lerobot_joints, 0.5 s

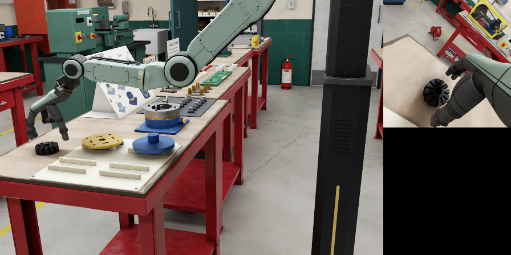R joints -12 39 59 -5 -61 8, 814 158 54, -1 -1 -100, 100 9 -1, 105, tips 20 -6 149, 31 118 150, 8 118 150, -13 48 80. Torso joints 709. Base. Camera -105 1245 490, 33 -89 -30, -94 -34 -2
{"j1.pos": -11.9, "j2.pos": 38.9, "j3.pos": 58.9, "j4.pos": -5.0, "j5.pos": -61.4, "j6.pos": 7.7, "grip.pos": 91, "thumb_x.pos": 19.7, "thumb_y.pos": -6.2, "thumb_z.pos": 148.8, "index_x.pos": 30.6, "index_y.pos": 118.4, "index_z.pos": 150.1, "middle_x.pos": 8.0, "middle_y.pos": 118.2, "middle_z.pos": 149.7, "ring_x.pos": -13.5, "ring_y.pos": 48.4, "ring_z.pos": 80.3, "t1.pos": 709.3, "forward.pos": 0.0, "left.pos": 0.0, "turn_left.pos": 0.0}

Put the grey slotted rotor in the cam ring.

{"j1.pos": -12.3, "j2.pos": 40.2, "j3.pos": 54.9, "j4.pos": -5.2, "j5.pos": -58.1, "j6.pos": 8.5, "grip.pos": 91, "thumb_x.pos": 19.7, "thumb_y.pos": -6.2, "thumb_z.pos": 148.8, "index_x.pos": 30.6, "index_y.pos": 118.4, "index_z.pos": 150.1, "middle_x.pos": 8.0, "middle_y.pos": 117.9, "middle_z.pos": 149.7, "ring_x.pos": -13.5, "ring_y.pos": 48.2, "ring_z.pos": 80.7, "t1.pos": 709.3, "forward.pos": 0.0, "left.pos": 0.0, "turn_left.pos": 0.0}
